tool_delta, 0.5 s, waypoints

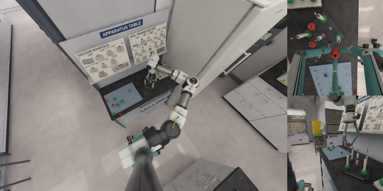R 87 908 650, 0 100 -1, -11 -1 -99, 23, tips 0 -17 198, 15 9 199, -16 9 199. Base. Camera 1110, 0 90 44, 100 0 0

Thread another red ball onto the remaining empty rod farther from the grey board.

R546448499501501499485t500509497i487493495m515491495 B500500500
